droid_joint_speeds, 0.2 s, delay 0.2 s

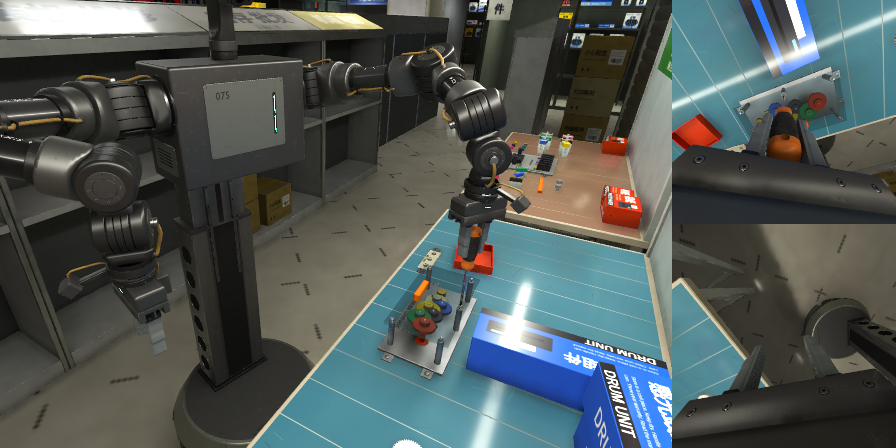R joints 108 61 -120 128 -73 -2 -116, 391 -390 181, 0 0 -100, -100 0 0, 55. L joints 103 12 -118 61 -73 23 121, 650 194 231, 1 0 -100, -32 -95 0, 33. Torso joints 802. Base. Camera 977 -538 661, -63 63 -45, 70 71 2

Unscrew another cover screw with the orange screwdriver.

[0.00, 0.01, 0.00, 0.02, 0.00, 0.00, 0.01, 0.50, 0.12, -0.01, -0.24, 0.13, 0.21, 0.17, -1.26, 0.99, 0.000, 0.000, 0.000, 0.00]
